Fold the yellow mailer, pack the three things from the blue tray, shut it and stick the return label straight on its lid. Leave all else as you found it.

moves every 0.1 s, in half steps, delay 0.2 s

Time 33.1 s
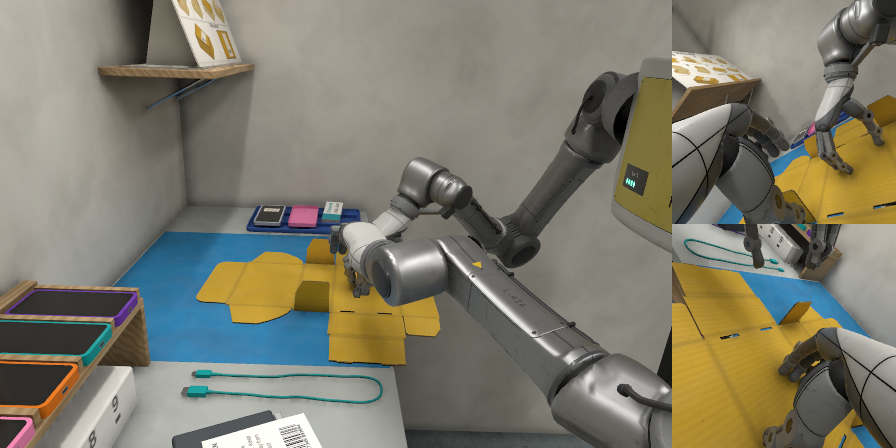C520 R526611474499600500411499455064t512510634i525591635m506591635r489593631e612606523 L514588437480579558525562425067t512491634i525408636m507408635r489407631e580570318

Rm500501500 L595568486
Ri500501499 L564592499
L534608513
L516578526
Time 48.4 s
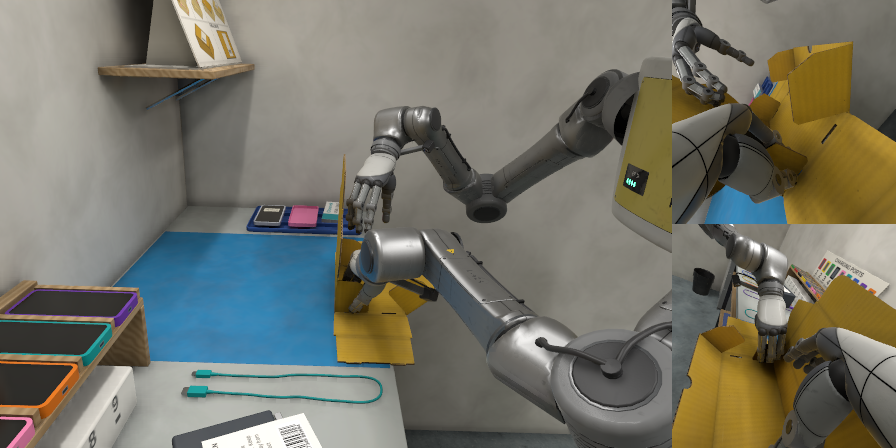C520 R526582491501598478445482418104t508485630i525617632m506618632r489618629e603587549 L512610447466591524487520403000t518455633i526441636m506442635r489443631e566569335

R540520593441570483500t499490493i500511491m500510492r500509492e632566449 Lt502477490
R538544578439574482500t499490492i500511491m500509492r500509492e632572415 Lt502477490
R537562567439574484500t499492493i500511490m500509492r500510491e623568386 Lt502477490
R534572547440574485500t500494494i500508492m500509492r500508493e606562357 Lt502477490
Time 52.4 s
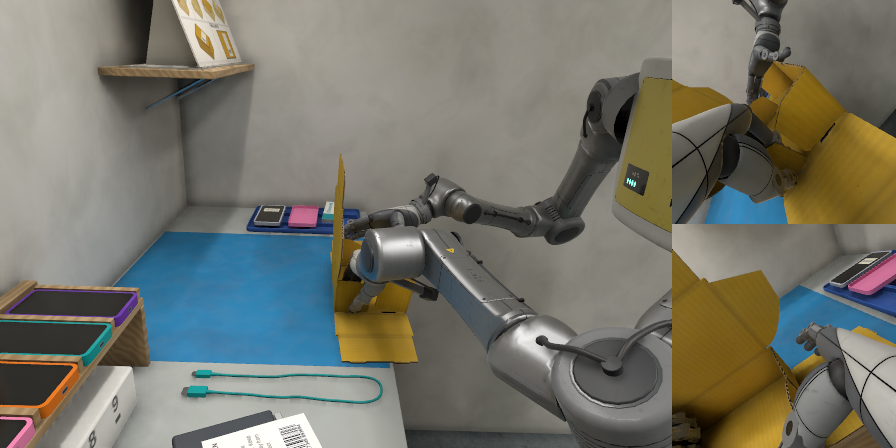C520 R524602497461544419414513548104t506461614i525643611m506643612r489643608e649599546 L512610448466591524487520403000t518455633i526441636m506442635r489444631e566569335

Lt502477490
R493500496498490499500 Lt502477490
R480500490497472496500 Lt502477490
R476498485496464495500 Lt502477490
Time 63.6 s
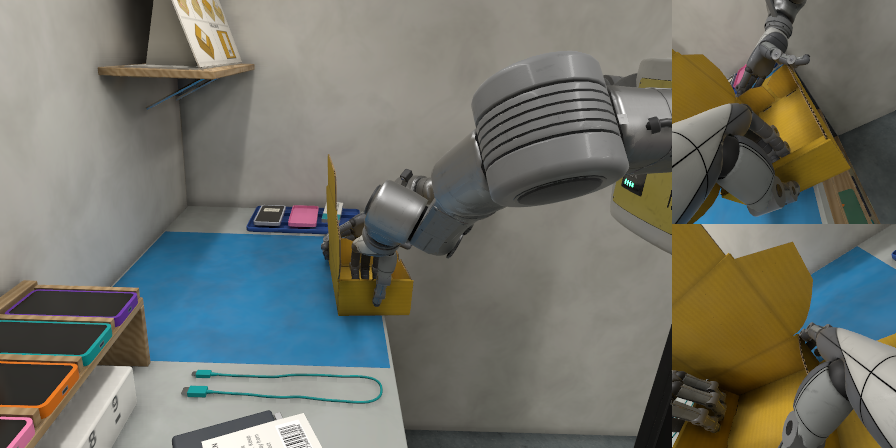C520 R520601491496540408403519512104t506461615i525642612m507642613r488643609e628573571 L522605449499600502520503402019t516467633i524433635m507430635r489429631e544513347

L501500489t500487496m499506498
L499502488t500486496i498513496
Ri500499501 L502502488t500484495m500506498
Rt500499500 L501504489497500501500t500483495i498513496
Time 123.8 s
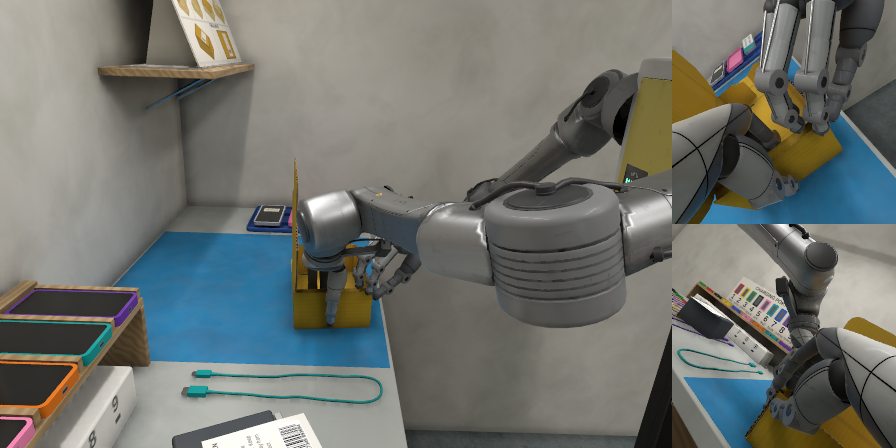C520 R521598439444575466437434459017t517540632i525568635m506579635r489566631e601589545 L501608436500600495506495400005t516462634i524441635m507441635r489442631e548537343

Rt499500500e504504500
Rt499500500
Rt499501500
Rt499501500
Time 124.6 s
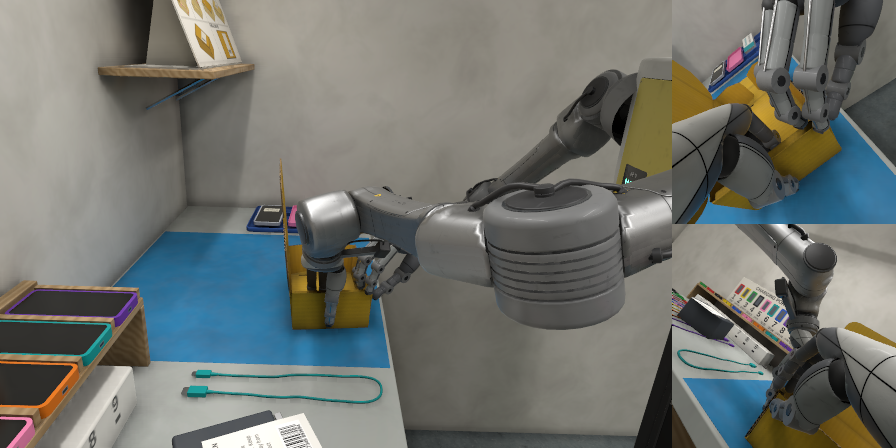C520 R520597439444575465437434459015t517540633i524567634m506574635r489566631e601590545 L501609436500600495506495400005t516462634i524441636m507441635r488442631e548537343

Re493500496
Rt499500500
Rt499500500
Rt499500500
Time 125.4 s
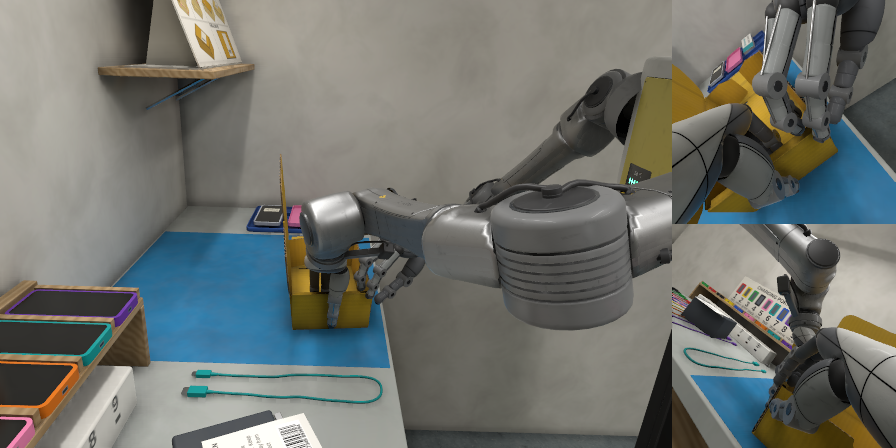C520 R522599438444575465437434459020t517540633i525572635m506580635r489566631e602591545 L502609436499600495506495400005t516463635i524442635m506442634r488443632e548538343

Rt499500500
R500524500505500491500t499500500 L503504499
R496548500507502483500t499500499 L504508500501500498500
R492562503508504480500t499500500 L504512500
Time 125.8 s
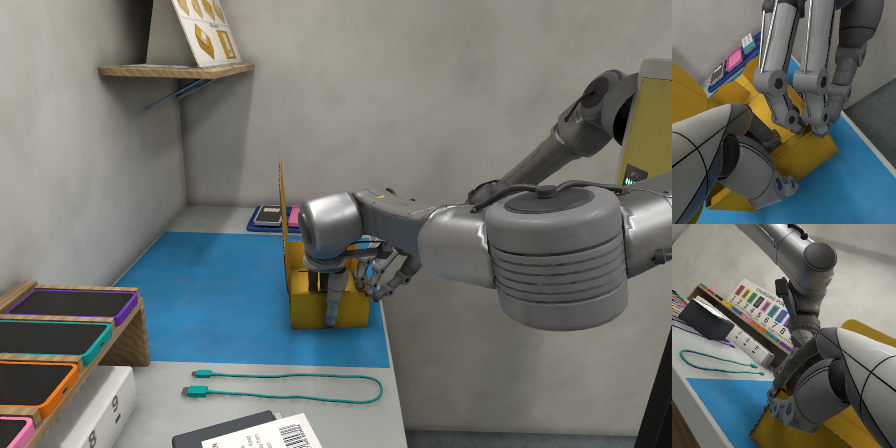C520 R521598438444575465437434459017t517540633i525569635m506577635r489566631e602590544 L502609436499600495506495400005t516463635i524441635m506442634r488442632e548537343

R489560503t499500500e483492498
R487558504507502486500t499500500e487494500
Rt499500500
Rt499500500
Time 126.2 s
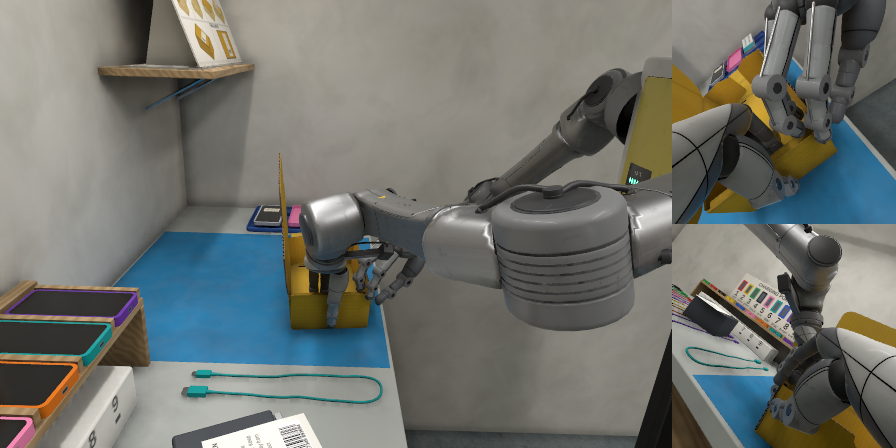C520 R522600438446577466435437458024t517540633i526574636m507586633r489566631e600589544 L502609436499600495506495400005t516463635i524442635m506442634r488442632e548538343

Rt499500500
Rt499500500
Rt499500500
hold
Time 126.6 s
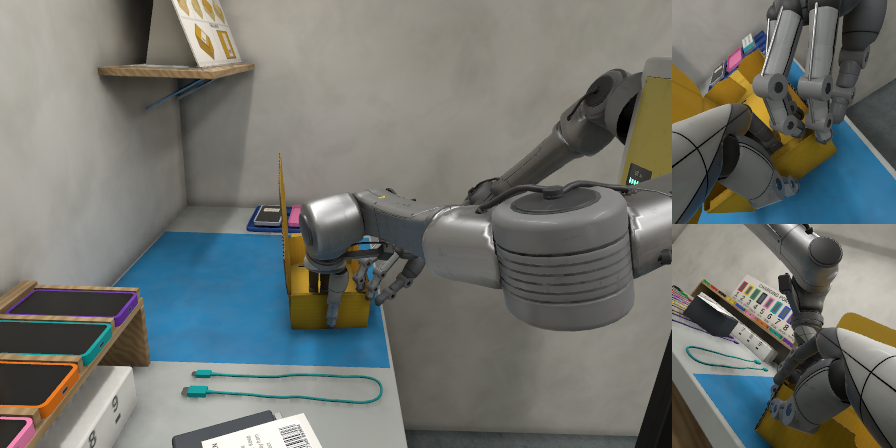C520 R522600438446577466436436458024t517540633i526574636m507586633r489566631e600589544 L502609436499600495506495400005t516463635i524442635m506442634r488442632e548538343

Rt499501500
Rt499501500
Rt499501500
Rt499500500
Rt499500500 Lt503485495m500502499
Rt499500500
Rt499500500
Rt499500500
Rt499500500
Rt499500500
Rt499500500
Rt499500500
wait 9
R485548503
R483542502
R481538502 L504510502
R483532502t499500499 L504508502
R484526501t499500499
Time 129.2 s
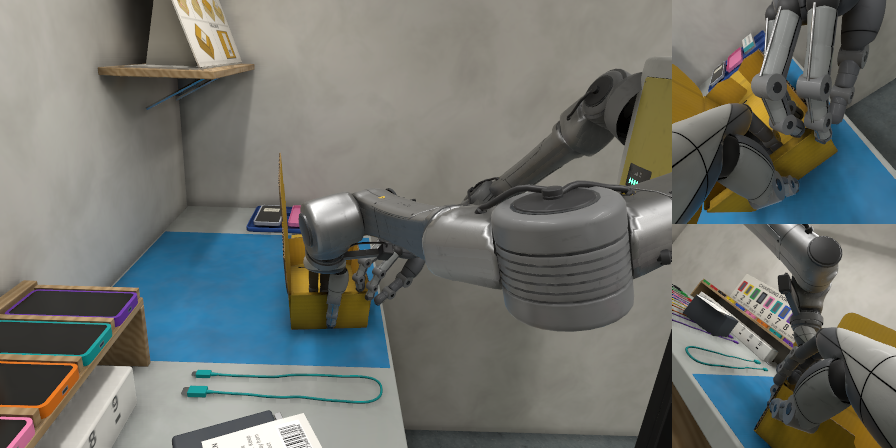C520 R521599438446577466435436458022t517540633i526573636m507585632r489566631e600589545 L502609436499600495506495400005t516463634i524442635m506442634r488442632e548538343

R485520499t499500499 L504506500
R485516499t499500500 L506506501
R488510498t499500500 L506504501
R489502499t499501500
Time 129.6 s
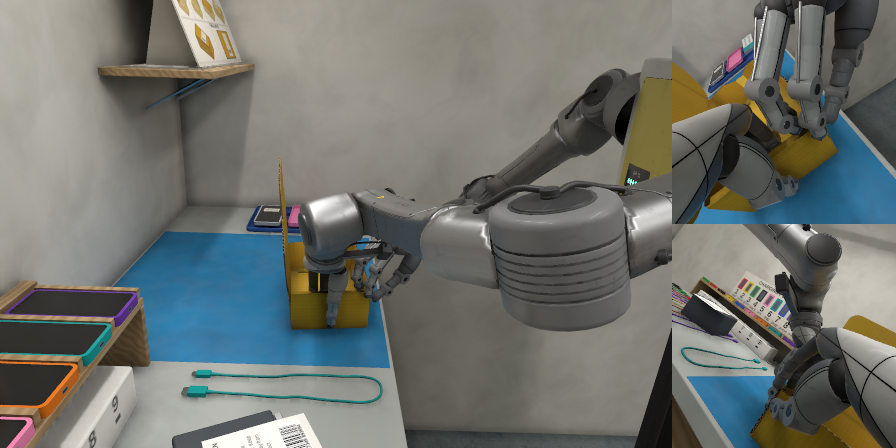C520 R520598438448579467434438458016t517540632i525567634m506576632r489566631e597587545 L502609436499600495506495400005t516462634i524441635m506442634r488442632e548538343

R493492501t500502500
R510464519504504493500t500503499e479464523
R527434543505506491500t500504499e480444544
R521428572506512485500t499494501i500502501m500499501r500503500e481426558
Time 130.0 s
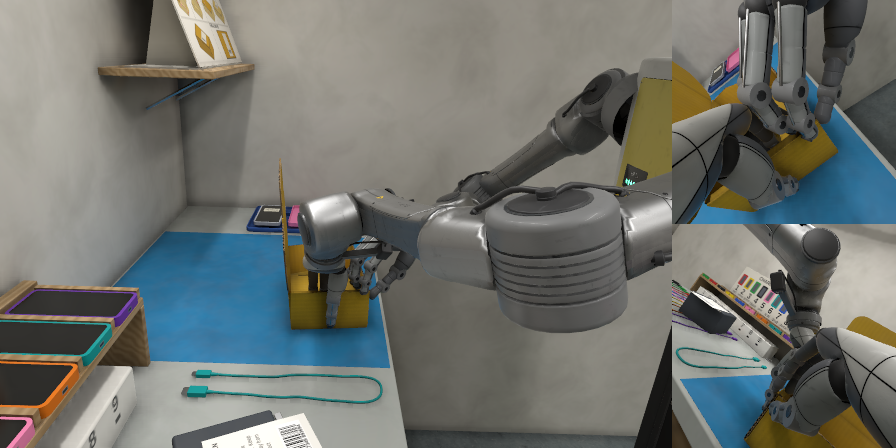C520 R518596438451581468431441457016t516537633i524567634m506570634r489566631e593585545 L502609436500600495506495400005t516462634i524441635m506441634r488442632e548538343

R502438591508518480500e483414563
R485452603510520476500r500503500e489406564
R474466606508522475500e497404562
R468480605508522475500
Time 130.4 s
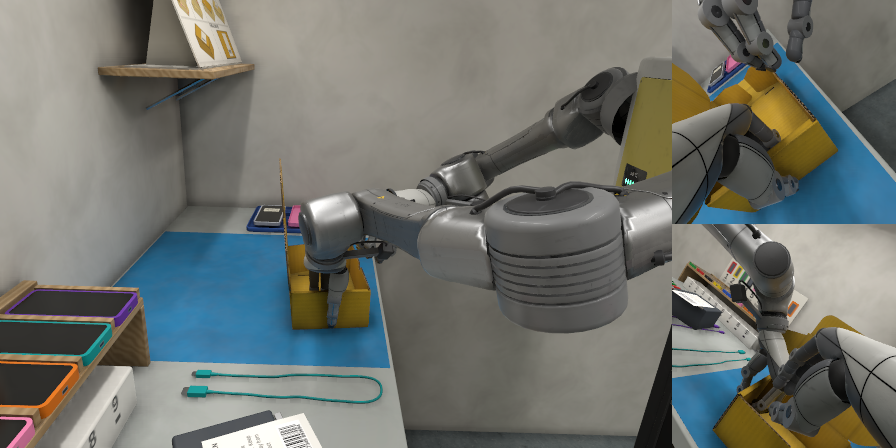C520 R521583453457587475422450462018t516535634i524568635m506570635r489568631e590570557 L502609436500600495506495400005t516462634i524441635m506441634r488442632e548537342

R464488601510522476500
R456494597510522476500
R450498596510524476500
R441498596510524476500
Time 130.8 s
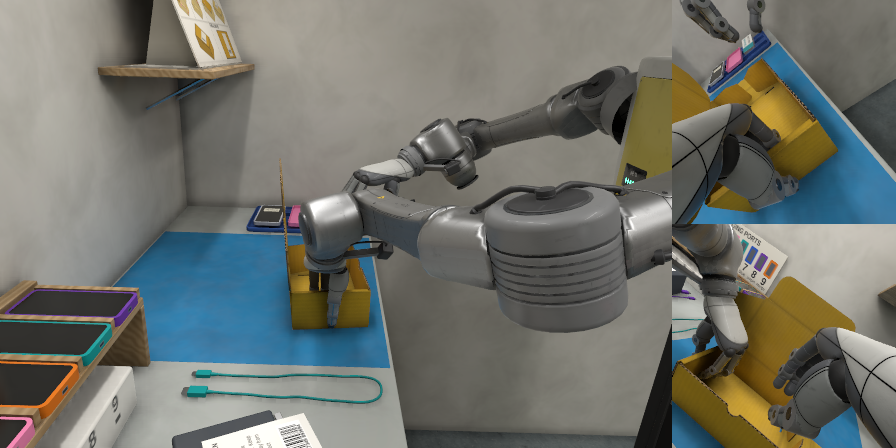C520 R515579476471595487409468473020t516532634i524569635m506569635r489570631e591551569 L502609436500600495506495400005t516462634i524441635m506441634r488442632e549537342

R439496588509520478500e478444502
R461496554507512486500
hold
R503498499
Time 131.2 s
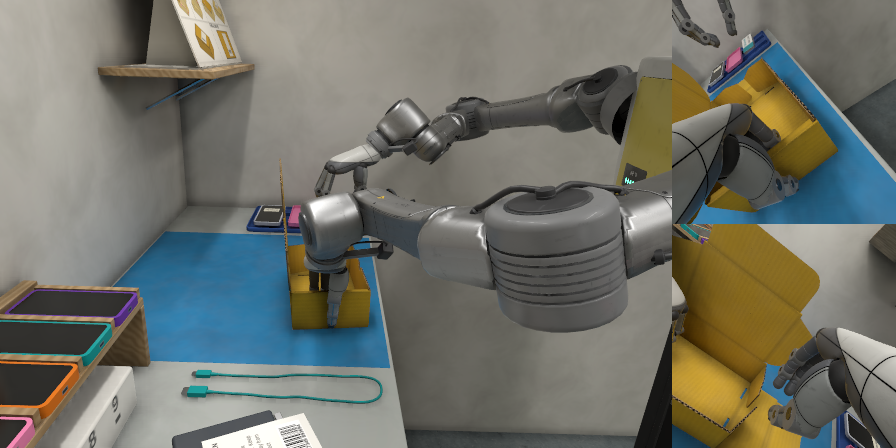C520 R503579497487599496402487487020t516532634i524569635m506569635r489570631e589537573 L502609436500600495506495400005t516462634i524441635m506441634r488442632e549537342

hold
hold
hold
R502500496
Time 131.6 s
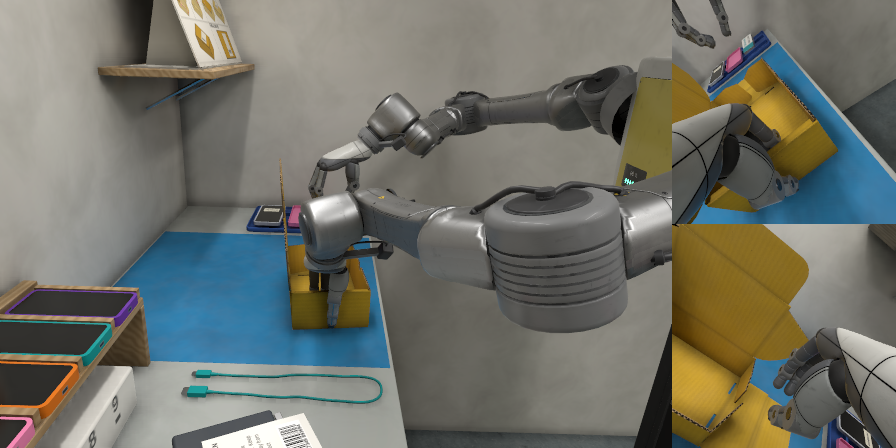C520 R501579500489599498401489489020t516532634i524569635m506569635r489570631e589536573 L502609436500600495506495400005t516462634i524441635m506441634r488442632e549537342

hold
R502500496
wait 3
Rt500499501i501502501
Rt498490502i501512503m500507501r500503501
Rt496479503i501528503m500518503r500514503
Rt495466499i499531500m500533501r500522503
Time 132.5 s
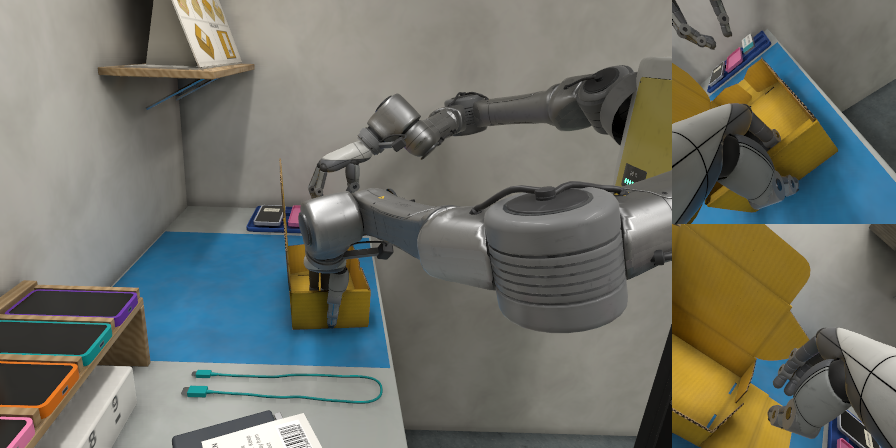C520 R501579499489599498401489489022t515531635i525570636m506570636r489570631e588536573 L502609436500600495506495400005t516462634i524441635m506441634r488442632e549537342

Rt496472498i499528497m500534499r500531499
Rt497480497r500527498
Rt499490498i500509498m500511498r500518498
Rr500509498 Lt502485495i499508497
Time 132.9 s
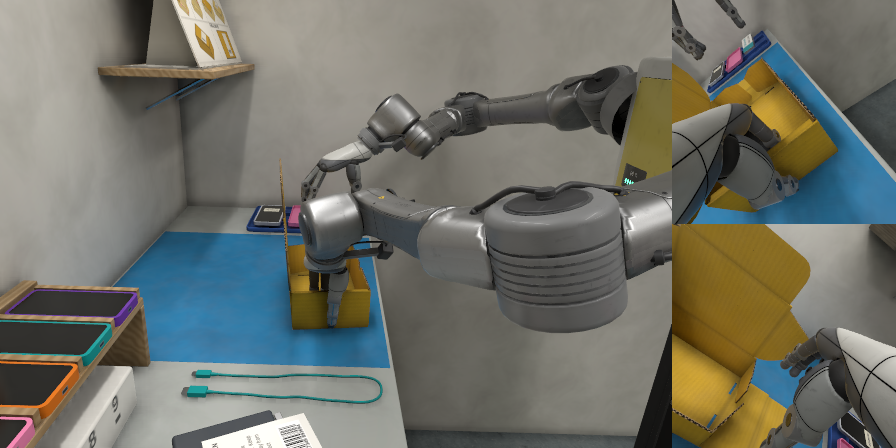C520 R501579499489599498401489489094t510497635i525607636m506606637r489599633e588536572 L502609436500600495506495400005t516462634i524441635m506441634r488442632e549537342

Rr500504499 Lt502485495r500500501
R494512499t501504501i500496501m500497500r500498499 Lt502478492i498512495m500505498r500501500
R482538500500500496500t501507501i500493501m500493500r500493500 Lt504470487i497517492m500507497r500503499
R477558501501500494500t502510501i500491500m500490500r500490500 Lt504470487r500505498
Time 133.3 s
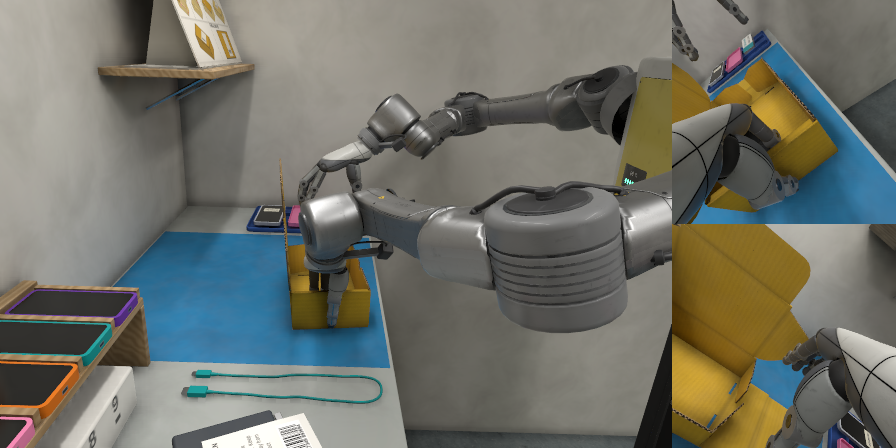C520 R501579499489599498401489489104t509491633i525611635m506613636r489613631e588536572 L502609436500600495506495400005t516462634i525441635m506441634r488442632e549537342

R480562499501500494500t502510500m500490500r500490500 Lt504470487m500507497r500504499
R487564495501500494500t501509500i500498498m500490500r500490500 Lt504470486
R491568491501500494500t501508500i500497499m500490500r500495500 Lt504470486
R495560484502500496500t500502500i500493500m500495500r500495500 Lt504470487r501504498
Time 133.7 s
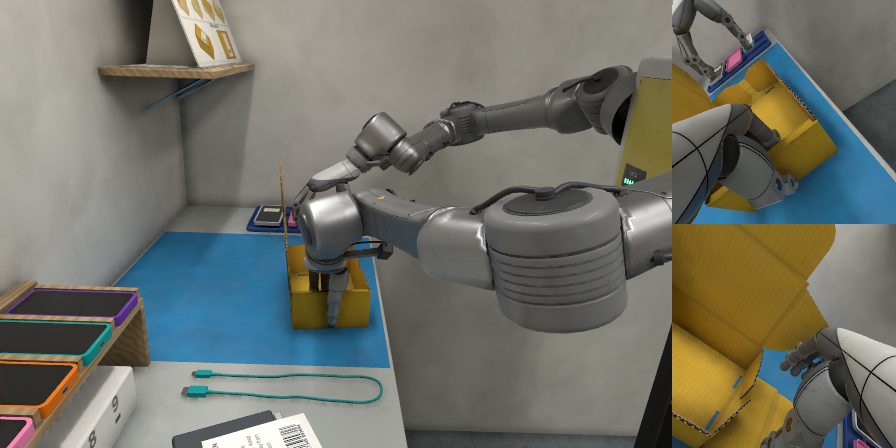C520 R496592499494600499401494488081t511503634i525600636m506601636r489600631e586542569 L502609436500600495506495400004t517462634i524442635m506442634r488443632e549537342

R499544472501500498500t500502500i500497500m500496500r500496500e482528475 Lt503470487
R502526458t500502500i500496500 Lt503470487
R503510447i500497500m500499500 Lt503470487
R505502442500500500500t500501500i500499500m500499500 Lt504470487
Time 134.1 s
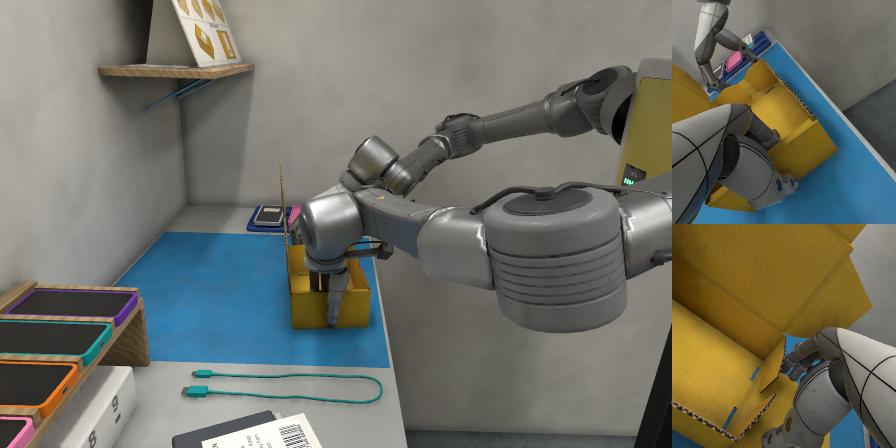C520 R495604495498600499401497488070t512508634i524595636m506593636r489594631e583549565 L502609436500600495506495400004t517461634i524442635m506442634r489443632e549537342

R507498443t500508500i500496500m500497500 Lt504470487
R507498447t500515499i500493500m500495499 Lt504470487
R506498454t500514498i500493499 Lt504470487r500503499
R506498467t500505499m501500500 Lt504470487
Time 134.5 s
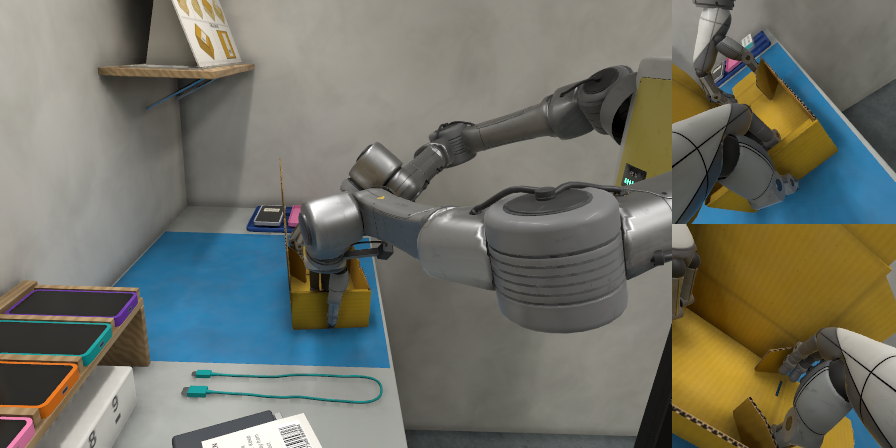C520 R496604484498600499401498488060t512514635i524590636m506590636r489593631e578554558 L502609436500600495506495400004t517462634i524442635m506442634r489443632e549537342

R504498484t498496500i501501500m501503500 Lt504470487
R501498507t498493500i501504500 Lt504470487
R498498530t498492500m500503500 Lt504470487
R497496553i500503500e518478530 Lt504470487
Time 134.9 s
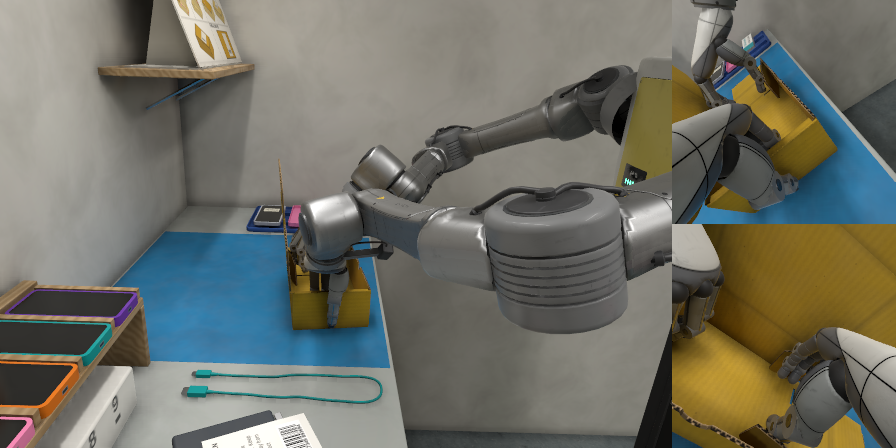C520 R497604478498600499401497488050t514521634i525586635m507588635r489593631e576556554 L502609436500600495506495400004t517461634i524441635m506442634r489443632e549537342

R497494571t499495500e526468541 Lt504470487r500504499
R502482578501500503500i500502500m500501500 Lt504470487
R514464573499502506500i500500501m500499500r500497500 Lt504470487
R524446562498500512500t499496500i500502500m500502500r500499500 Lt504470487r500504498
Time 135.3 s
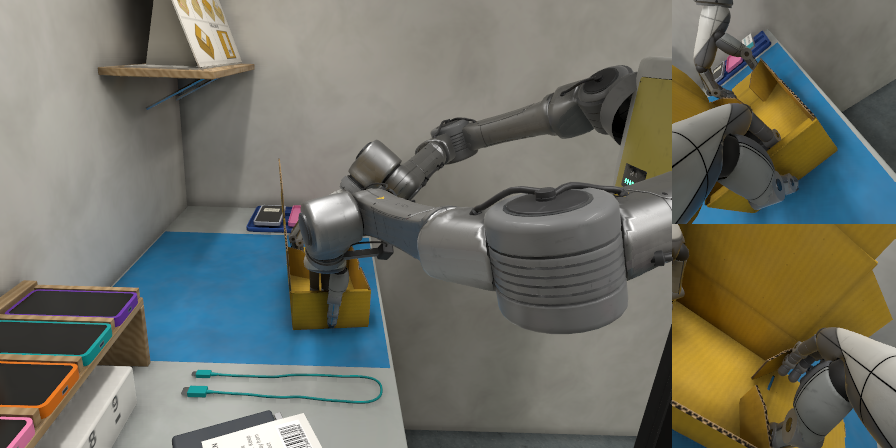C520 R496604491497600499401497488060t513514634i525590635m507591635r489593631e580552561 L502609436500600495506495400004t517461634i524441635m506442634r489443632e549537342

R525448542498500512500r500501500 Lt504470487
R516472517 Lt504470487
Rr500501500 Lt504470487
Lt504470487
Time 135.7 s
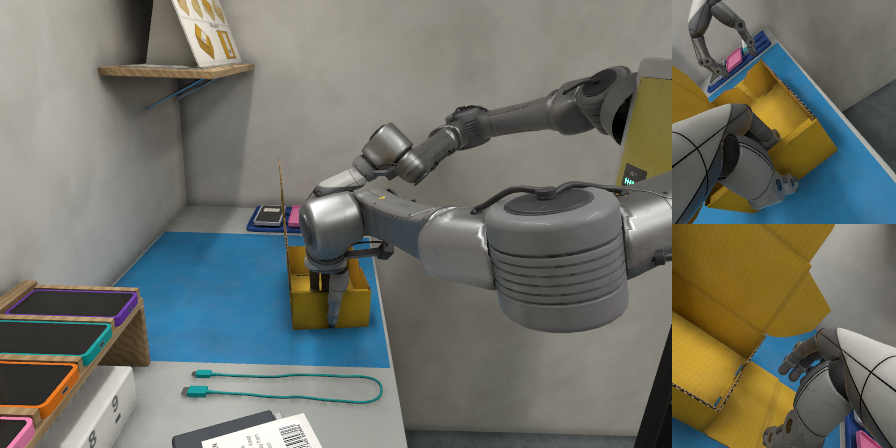C520 R500594502489599498401489489066t512510634i525592635m507592635r489592631e591545571 L502609436500600495506495400004t517461634i524441635m506442634r489443632e549537342

R499498497 Lt504470487
Lt504470487
L503498499t504470487
Lt504470487
Lt504470487
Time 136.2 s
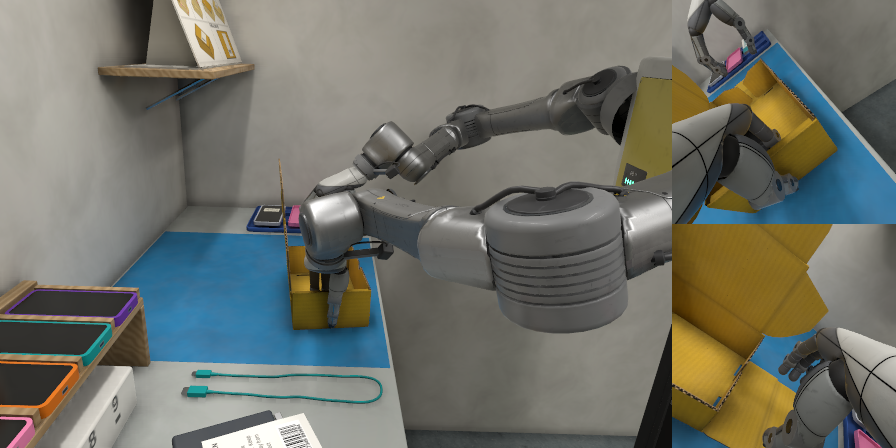C520 R500594502490599498401490489066t512509634i525592635m507592635r489593631e591544572 L502609436500600495506495400004t517461634i524441635m506442634r489443632e549537342

Lt504470487
Lt504470487
Lt504470487
R509484505500500504500 L501500498t504470487
R517462515501500512500 Lt504470487
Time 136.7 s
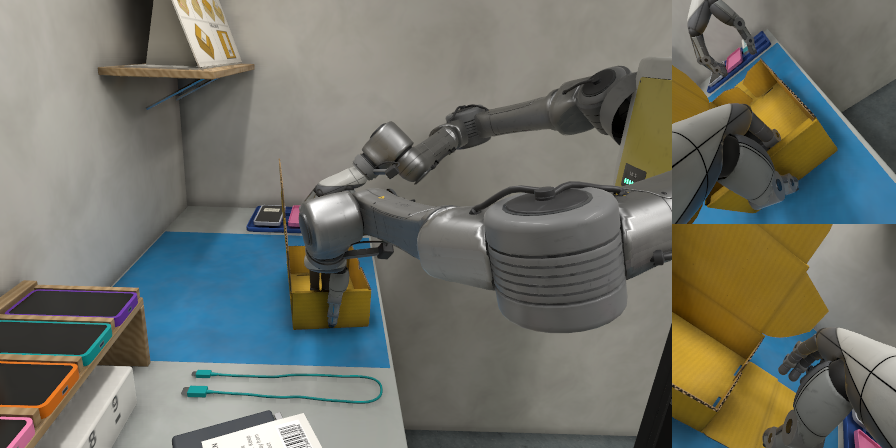C520 R500594502490599498401490489067t512509634i525592635m507592635r489593631e591544572 L502609436500600495506495400004t517461634i524441635m506442634r489443632e549537342

R535448525500500518500 L502500496t504470487
R556444527499498520500 Lt504470487
R549460519499498515500 Lt504470487
R524482506 Lt504470487
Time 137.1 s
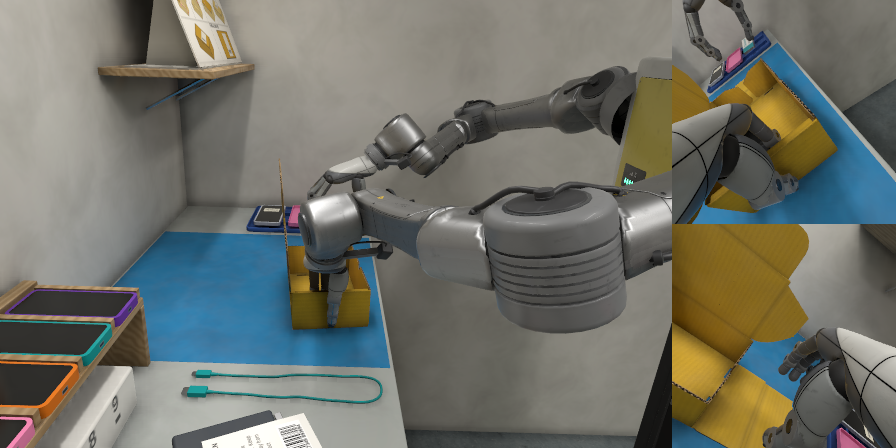C520 R504586506480598498403480489067t512509634i525592635m507593635r489593631e597541576 L502609436500600495506495400004t517461634i524441635m506442634r489443632e549537342

Lt504470487
Lt504470487
Lt504470487
Lt504470487
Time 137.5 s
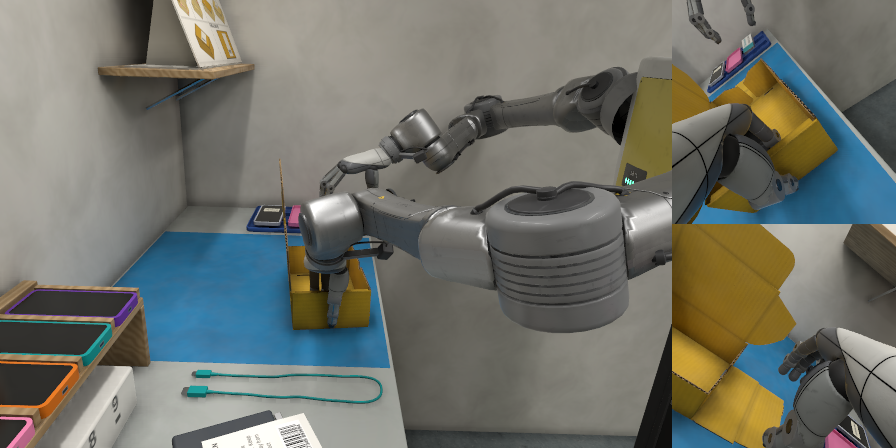C520 R509582508476597497404475488067t512509634i525592635m507593635r489593631e604538580 L502609436500600495506495400004t517461634i524441635m506442634r489443632e549537342

Lt504470487
R502496501 Lt504470487
Lt504470487
Lt504470487
R503498499 Lt504470487
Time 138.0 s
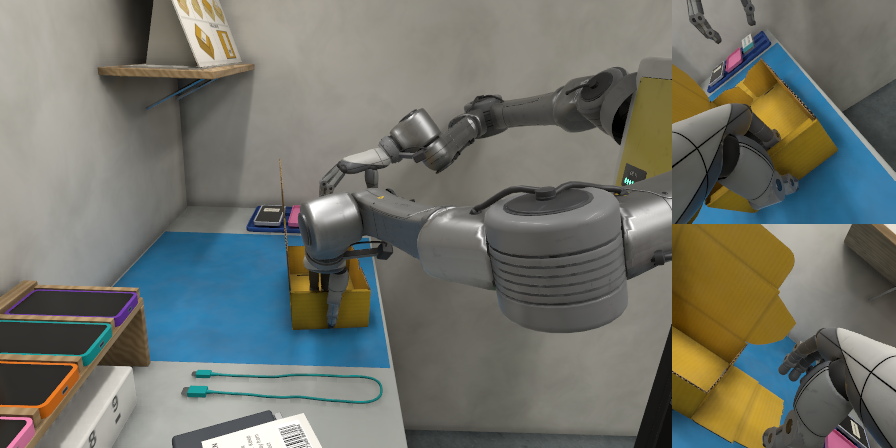C520 R509582508476597497404476488067t512509634i525592635m507593635r489593631e604538580 L502609436500600495506495400004t517461634i524441635m506442634r489443632e549537342

Lt504470487
R507500499499502502500 L505500498t504470487r500505498
R521506504499504506500 L510500498500502500500t504470487
R533512510501504512500 L517498498500504500500t504470487
R539514511499504515500 L524498497500506500500t504470487
R539516511499504515500 L527498496500506500500t504470487
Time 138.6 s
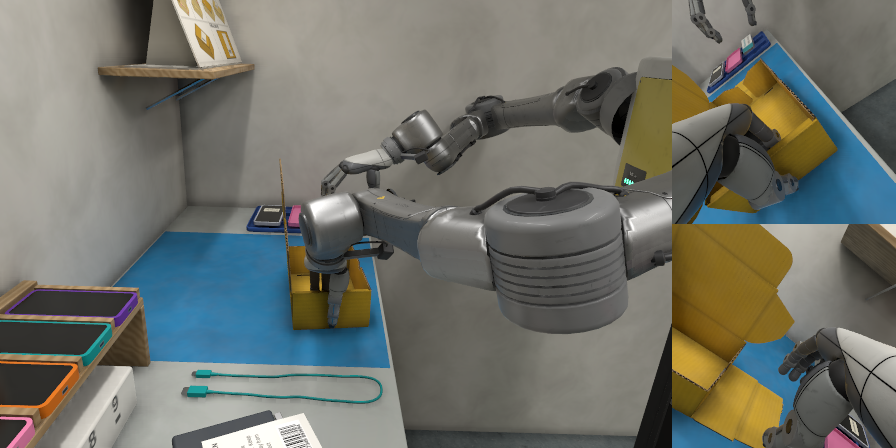C520 R510583509474596497404474490067t512509634i525592635m507593635r489593631e607539581 L503609436500600495505495400004t517461634i524441635m506442634r489443632e549537342

R539516511499504515500e545522505 L531498496500506500500t504470487
R538516509500504513500 L535498498500508500500t504470487
R537516510500506513500 L539498498500508500500t504470487
R536516512499506515500 L538498497500508500500t504470487
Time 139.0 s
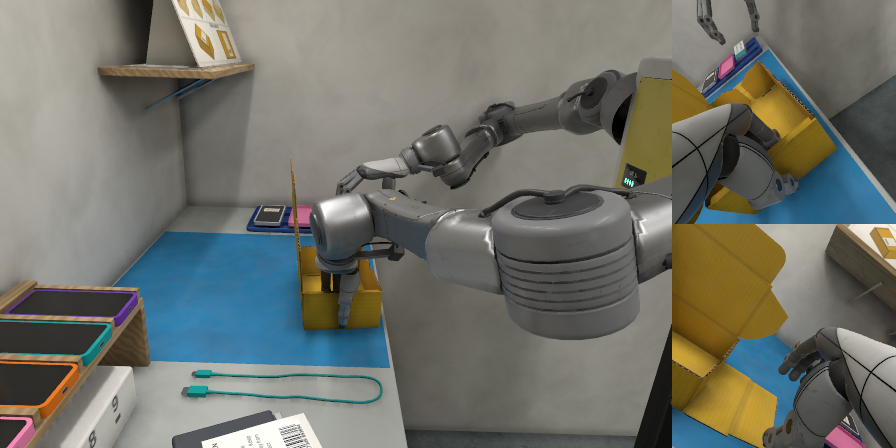C520 R518586512463593497407463493067t512509634i525592635m507593635r489593631e618543583 L508609436499600495501495400004t517461634i524441635m506442634r489444632e550537339

R539518511499504515500 L533498497500508500500t504470487
R539518511500504513500 L528498499500508500500t504470487
R538518513502506514500 L522500498t504470487
R536518512499506515500e553528494 L516500499501504498500t504470487
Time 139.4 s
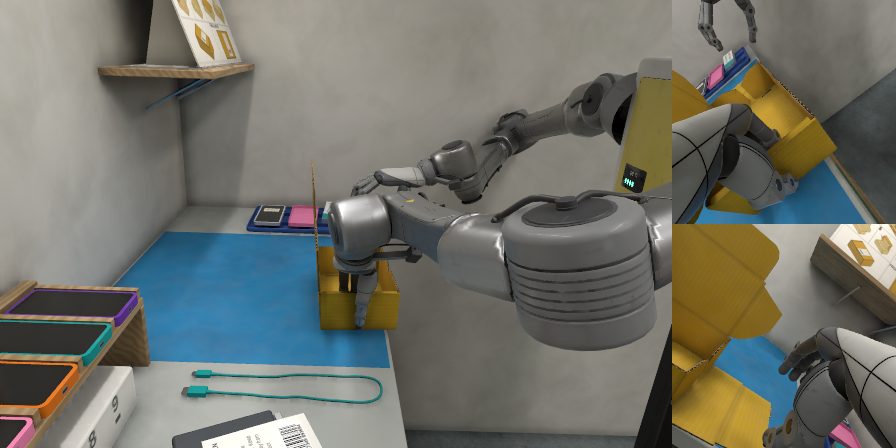C520 R525589515453588498412453496067t512509634i525592635m507593635r489593631e629549583 L515609436499600495495495400004t517461634i524441635m506442634r489444632e551538337

R537518510499504515500 Lt504470487
R533514510500504513500 L504500497t504470487
R518508505 Lt504470487
Lt504471487
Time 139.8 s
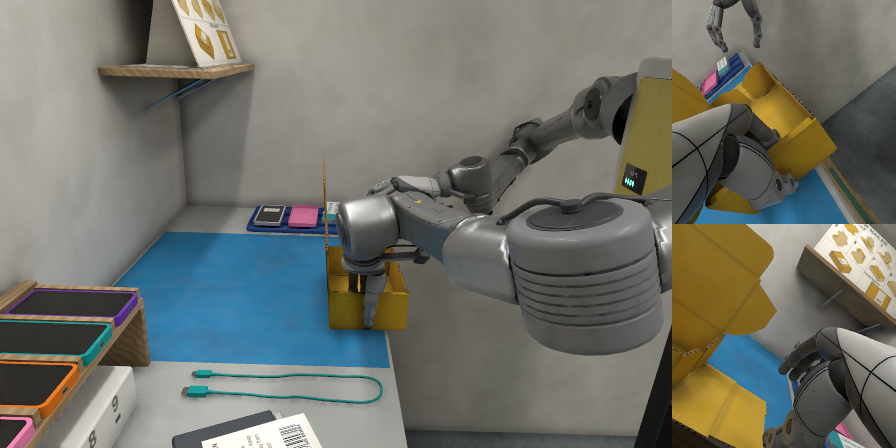C520 R533593518444583500417444500067t512509634i525592635m507593635r489593631e642554582 L519609436499600495492495400004t517461634i524441635m506442634r489444632e551538336

R501500498 L501500498t504471487
Lt504471487
Lt502480493i498512495m500504498r500503499
L501498498t500495499i500503499m500501500r500501500
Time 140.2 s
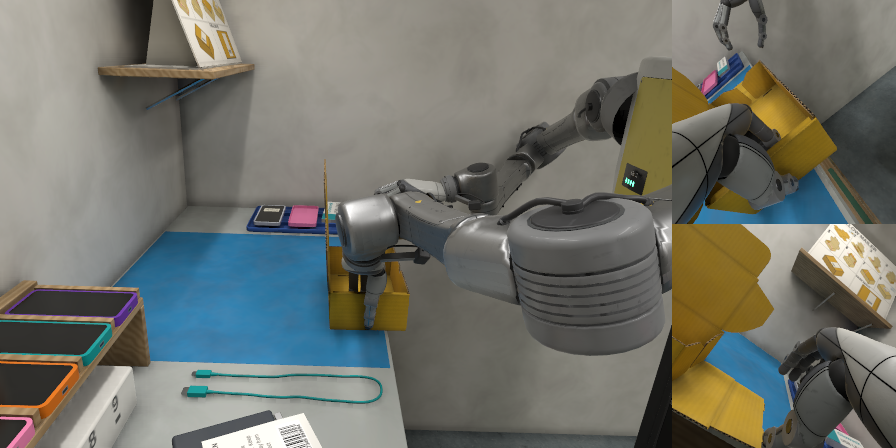C520 R535594519441581501419441501067t512509634i525592635m507593635r489593631e645556581 L519609436500600495492495400004t517461634i524441635m506442634r489444632e551538336

Lt500501500i500499500m500499500r500499500
L501498498
Li500499500m500499500r500499500
Lt500500499i500499500m500499500r500499500
L503494499t500503500i500496500m500496500r500496500
L503480499t499507500i500491500m500491501r500493499
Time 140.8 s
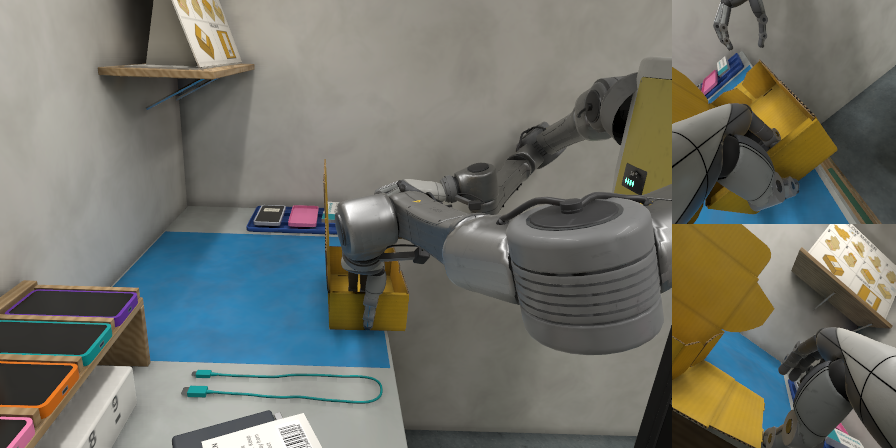C520 R535594519441581501419441501067t512509634i525592635m507593635r489593631e645556581 L518609436500600495492495400008t516464634i525439635m507441634r489442632e551538336

L504460497t498509500i500489500m500488501r500487500
L508432497t498510500i500489500m500488501r500484500e495458493
L512418502500496500500t498510500i500489500m500488500r500489499e493446492
L510432519502484501500t499509500i500490500m500489500r500490499e494464499
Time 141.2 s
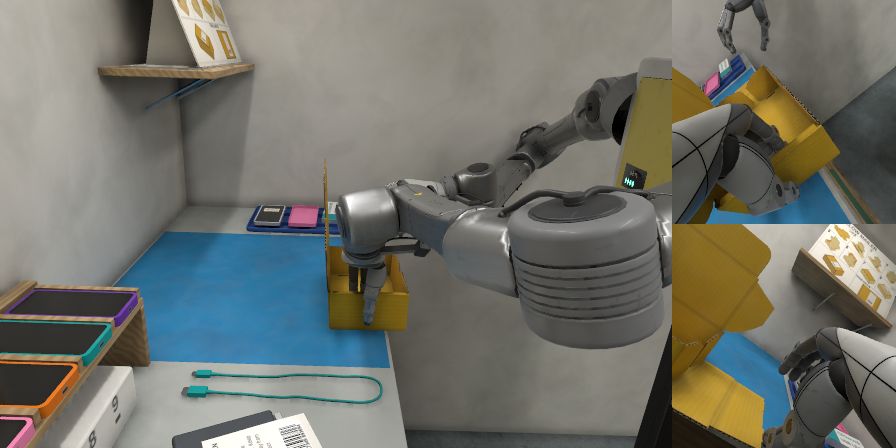C520 R535594519441581501419441501067t512509634i525592635m507593635r489593631e645556581 L519605436499600495492495400023t515470634i525431635m507432635r489434632e551536335

L506456544504470500500t499505500m500493500r500492500e492494516
L502478578507454499500e485522542
L501504589507450499500r500497500e486550558
L504550558506468501500e498570542
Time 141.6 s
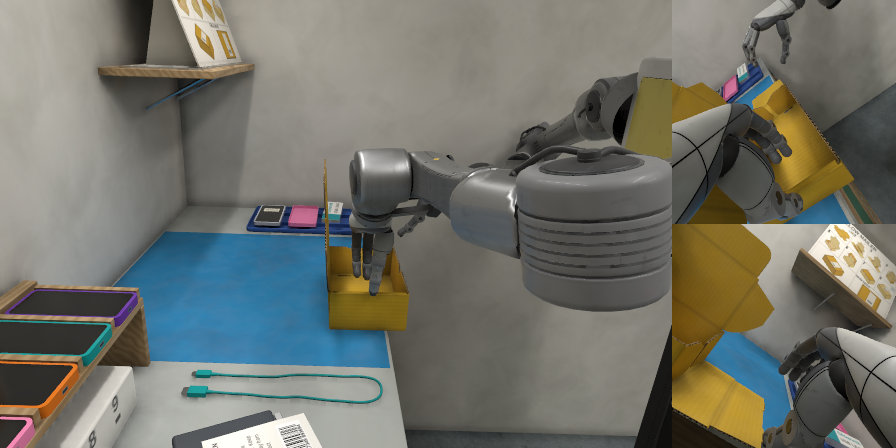C520 R535594519441581501419441501067t512509634i525592635m507593635r489593631e645556581 L520591440499600497504497400047t513481634i525418635m507418635r489419631e550528335

L504586518
L504590497
R503496495 L503572495
L504554497
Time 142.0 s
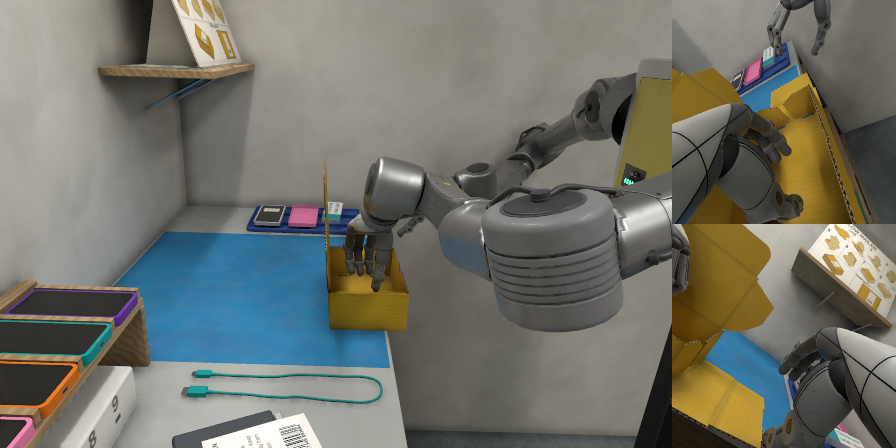C520 R535594519441581501419441501067t512509634i525592635m507593635r489593631e645556581 L520600453501600500528499404048t513481634i525417635m507417635r489416631e549540344

L503538499
L502522496
hold
Lt500498500
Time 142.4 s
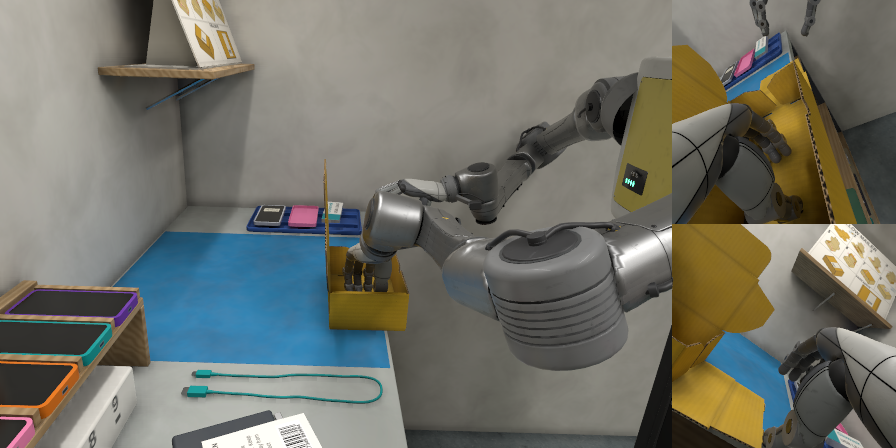C520 R535594519441581501419441501067t512509634i525592635m507593635r489593631e645556581 L520611453500600500528501404049t513483634i525418635m507418635r489416631e551548345

hold
Re505512494 Lt500497501i500499501m500498501
R499498497e527546478 L503522495
Re544576458 Lt501496501i501498501
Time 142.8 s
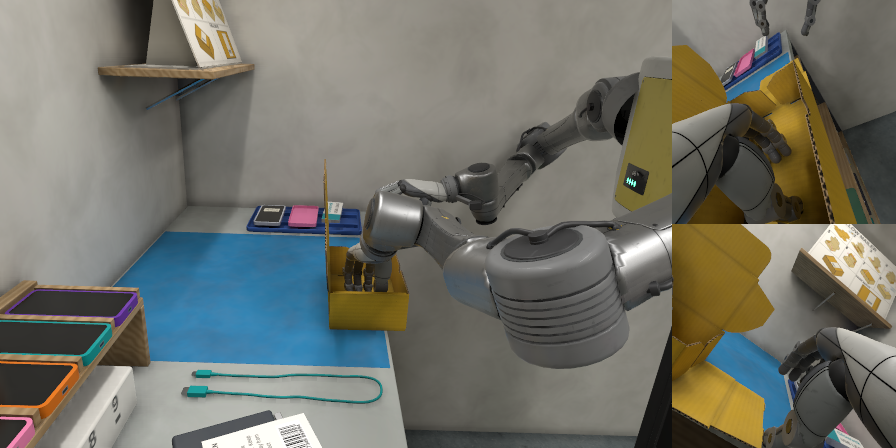C520 R535594519441581501419441501067t512509634i525592635m507593635r489593631e645557581 L520611453500600500528500404049t513483634i525418635m507418635r489416631e551548345

Re552590444
R500498500e548590435
Re541588429 Lt501496500
Re535584424 Li501498500
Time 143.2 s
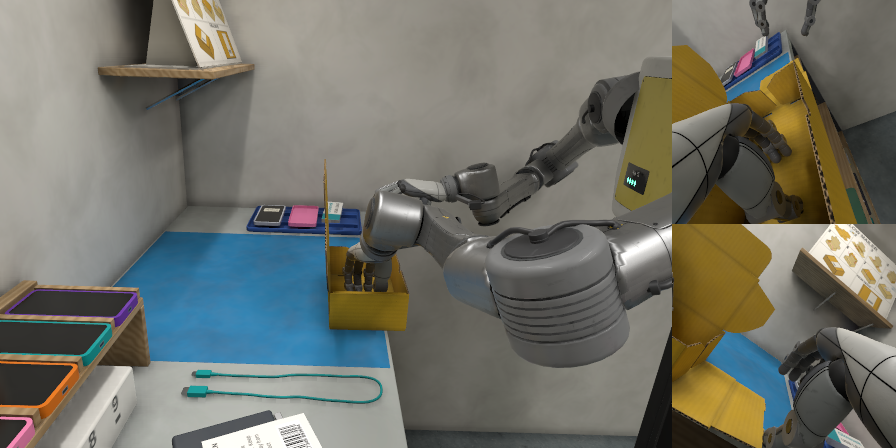C520 R535594518442581500419442500067t512509634i525592635m507593635r489593631e653570573 L520610453500600500528500404049t513483635i525418636m507417635r489416631e551548345

Re527580417
Re523576413 Lt501495499i501497500
Re517570407 Lm499498500
Re510566404
